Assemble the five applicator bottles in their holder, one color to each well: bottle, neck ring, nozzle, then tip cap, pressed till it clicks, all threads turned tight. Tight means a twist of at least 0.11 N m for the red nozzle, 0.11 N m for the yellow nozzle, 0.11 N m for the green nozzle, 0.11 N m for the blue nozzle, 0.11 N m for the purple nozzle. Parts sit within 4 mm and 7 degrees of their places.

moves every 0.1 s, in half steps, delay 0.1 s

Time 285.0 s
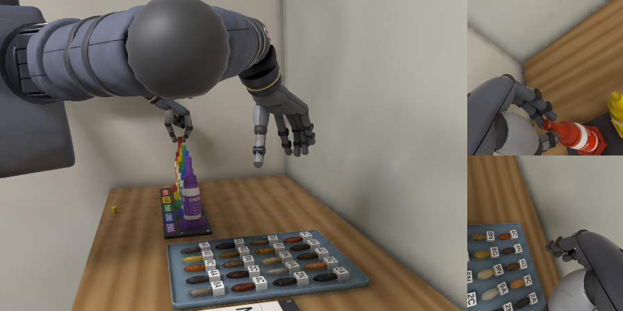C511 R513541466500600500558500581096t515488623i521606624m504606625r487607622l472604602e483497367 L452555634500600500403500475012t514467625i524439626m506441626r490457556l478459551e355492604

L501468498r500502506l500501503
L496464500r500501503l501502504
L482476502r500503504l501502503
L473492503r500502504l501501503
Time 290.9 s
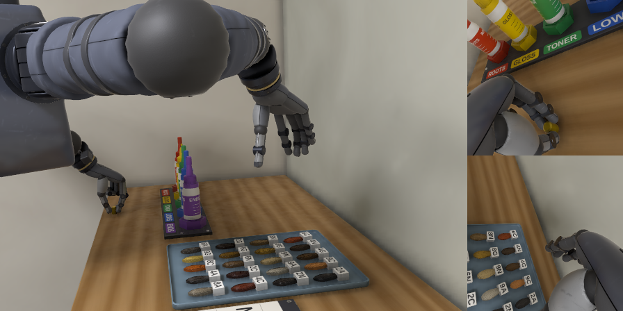C511 R513541466500600500558500581096t515488623i521606624m504606625r487607622l472604602e483496367 L409596586500600500416500447007t515466625i524444627m506444626r490460566l479461559e324502594

L500502500t500496499i499505498m500501499
Lt501491497i499506498m500502498r500500499l500499499
Lt501488497i499507498m500502498r500500497l501500497
L502494501i499506498l501499497
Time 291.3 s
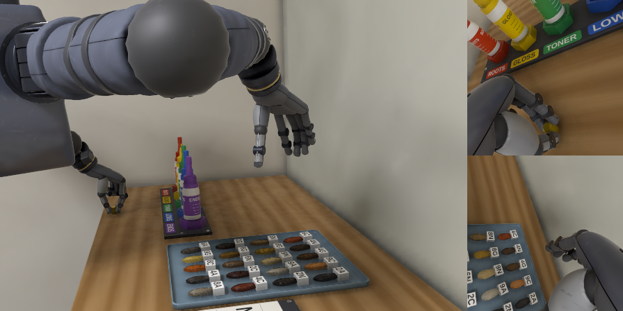C511 R513541466500600500558500581096t515488623i521606624m504606625r487607622l472604602e483496367 L409596586500600500416500446005t515466625i524446626m506445625r490460565l479461558e324502594

L506470502m500503498r500500497
L512440507m500504498r500500497l501500498
L527422515l500500498
L539416522r500500497l500500498
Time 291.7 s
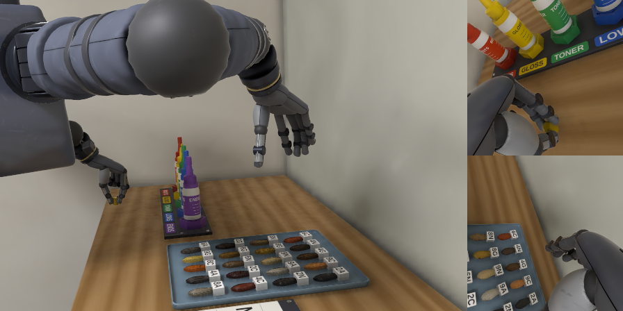C511 R513541466500600500558500581096t515488623i521606624m504606625r487607622l472604602e483496367 L412585587500600500416500446005t515465625i525446626m506445625r491460561l479461555e321500592

L552420527
L559426531r499499497l500499498
L562430535
L565434536500498500500
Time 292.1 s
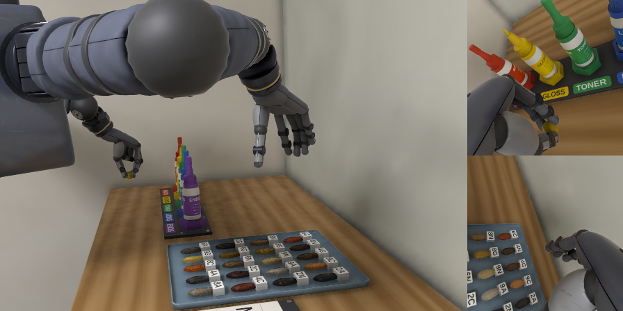C511 R513541466500600500558500581096t515488623i521606624m504606625r487607622l472604602e483496367 L424569594500600500416500447005t515465625i525446626m506445625r490459558l479460553e326499595

L567438537t502490497r500499499l500499499
Re500502500 L571442538e561478526
L575446540e563474525
L577448540i498506498r500499499e567476522
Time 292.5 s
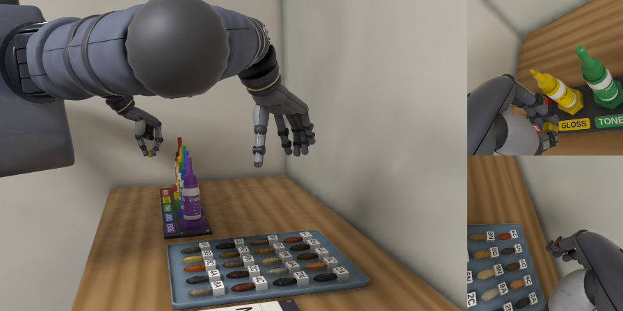C511 R513541466500600500558500581096t515488623i521606624m504606625r487607622l472604602e483497367 L439556602500600500416500446004t515465624i525446626m506445625r490458557l478459552e339494601

L574456542e566478517
L570464540
L559482531
L544496524
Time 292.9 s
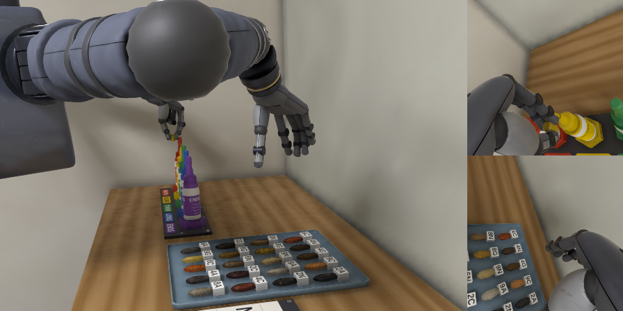C511 R513541466500600500558500581096t515488623i521606624m504606625r487607622l472604602e483497367 L454548610500600500416500446005t515465624i524446626m506445625r490458556l478459552e353491604

L523504513
hold
hold
hold
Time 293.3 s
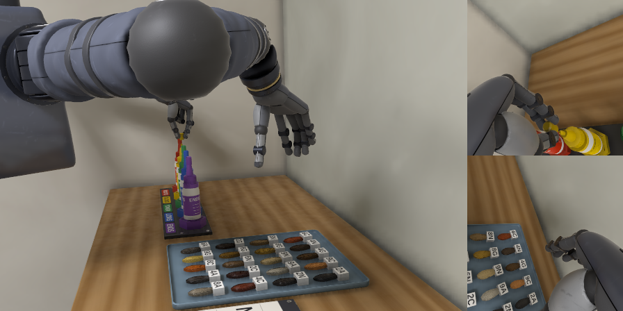C511 R513541466500600500558500581096t515488623i521606624m504606625r487607622l472604602e483497367 L457549612500600500416500446005t515465624i524446626m506445625r490458556l478459552e356491604

hold
hold
L500502500
L498506499
L499510497499500497500
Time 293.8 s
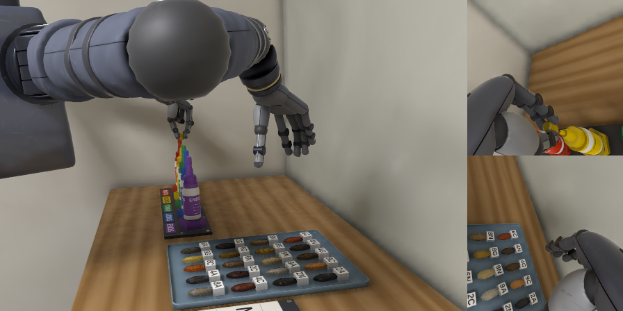C511 R513541466500600500558500581096t515488623i521606624m504606625r487607622l472604602e483497367 L457549612500600500416500446005t515465624i524446626m506445625r490458556l478459552e356491604

L499512497
L498512499
L500512500
L500512500
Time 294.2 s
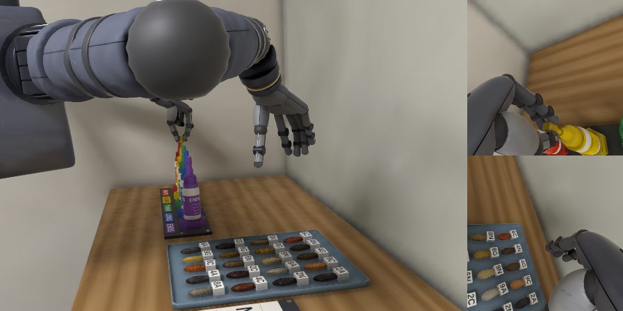C511 R513541466500600500558500581096t515488623i521606624m504606625r487607622l472604602e483497367 L457552612501600500416501446005t515465624i524446626m506445625r490458556l478459552e355492604

L500512500
L500510500
L500510500
L500508500
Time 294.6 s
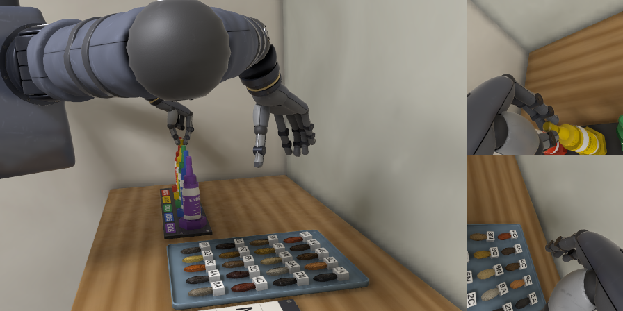C511 R513541466500600500558500581096t515488623i521606624m504606625r487607622l472604602e483497367 L457554612501600500416501446005t515465624i524446626m506445625r490458556l478459552e356493604

hold
hold
L500504500t502493498i499505498m500503499
Lt500498500i500501500m500501500
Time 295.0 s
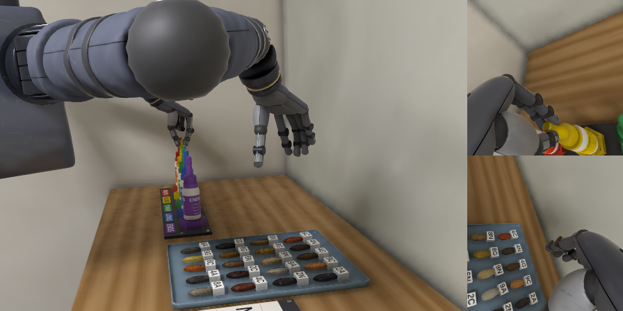C511 R513541466500600500558500581096t515488623i521606624m504606625r487607622l472604602e483497367 L457555611501600500416501446005t515465624i524446626m507445625r490458556l478459552e356493604

L500504500t500501500i500499500m500499500
Lt500502500i500497500m500497500
L500498500t500503500i500496500m500496500
L500488500t500504500i500494500m500494500r500500501
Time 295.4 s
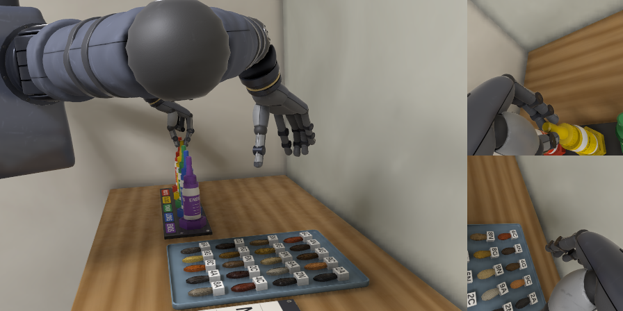C511 R513541466500600500558500581096t515488623i521606624m504606625r487607622l472604602e483497367 L457555611501600500416501446010t515468625i524443626m507443625r490458556l478459552e356493604

L500472500t500511499i499486499m500488500r500501504l501502503
L496462499501500503500t500507499i499488499l501503503
L486470497t500504500i499492499r500503504l500501505
L474488494i500498500r500501505l500500504
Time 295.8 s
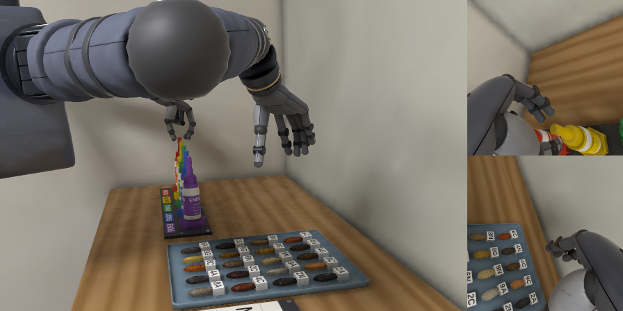C511 R513541466500600500558500581096t515488623i521606624m504606625r487607622l472604602e483497367 L456549611500600500416500446030t515476624i523430625m507431625r490459561l479461555e354491604

L472502495l500500503
L478506496r500499503
L488512498r500500502l500500502
L496514499e498496499
